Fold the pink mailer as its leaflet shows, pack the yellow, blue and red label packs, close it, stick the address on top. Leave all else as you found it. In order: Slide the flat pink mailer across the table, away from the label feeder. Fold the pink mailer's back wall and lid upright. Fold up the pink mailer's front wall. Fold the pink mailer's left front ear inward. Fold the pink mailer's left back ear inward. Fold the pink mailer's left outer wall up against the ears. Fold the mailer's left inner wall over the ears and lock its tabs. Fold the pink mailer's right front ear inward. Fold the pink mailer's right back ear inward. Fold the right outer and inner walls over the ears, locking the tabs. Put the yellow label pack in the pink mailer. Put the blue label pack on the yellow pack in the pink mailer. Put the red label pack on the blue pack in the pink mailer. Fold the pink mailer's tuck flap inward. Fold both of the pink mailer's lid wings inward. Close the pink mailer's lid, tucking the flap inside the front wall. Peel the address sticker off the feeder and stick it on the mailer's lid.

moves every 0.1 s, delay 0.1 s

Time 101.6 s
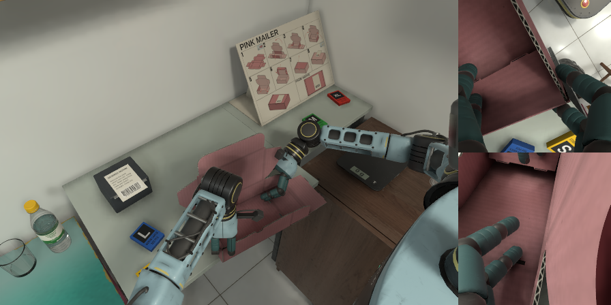C546 R519689392435552445432491573030t519477631i519523631m481523631r481478631e620645387 L494685350500600499503499400079t519528632i519433631m481431630r481521631e466633279

Ri500492499r500484503
hold
Rr500483503 L500503501499500499500
L500506500499509499500t500499500m500501501
L500509498499518499500t500501500i500499500m500499500r500501500e497497498
Ri500493498 L498509497500527500500t500504500r500503500
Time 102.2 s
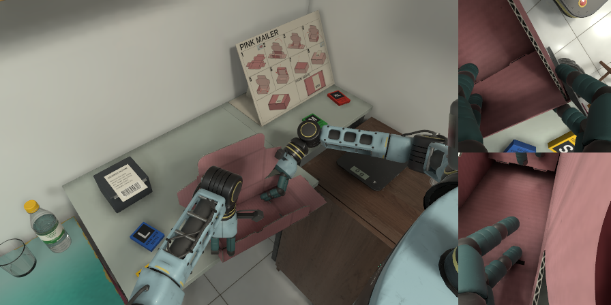C546 R519689392434552445432491573029t519477631i519522631m481523631r481477631e620645387 L494685350500600498498498400078t519528632i519434631m481431630r481522631e466633280

L495508497501531500500t500506500m500501500r500506500
Rr500483504 L492506499502533499500t500527498m500503501r500528499
Ri500494499 L490505501503533498500t500529498m500505502r500531500
L490505504504533497500t500521498i500501500m500506502r500525500
L489505507505533497500t500504500m500506503r500512500
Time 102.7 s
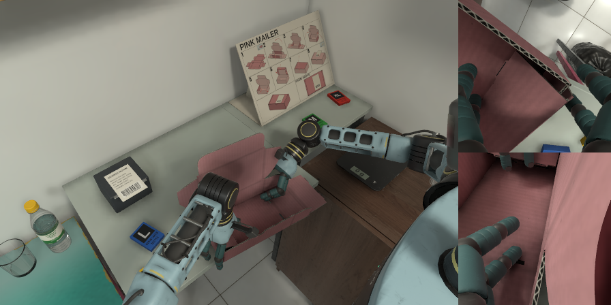C546 R519689392434552445432492573029t519477631i519522631m481523631r481477631e620645387 L492688349501600501458501409106t519555631i519433631m481431630r481546631e464631278

L488505510505533496500t500496501m500506503
L487505513506533495500t500495501i500503500m500505502
Ri500494498 L487504515507532493500i500505500
Ri500495498r500482503 L487504516507530492500i500508500
L490503512506522493500i500509500
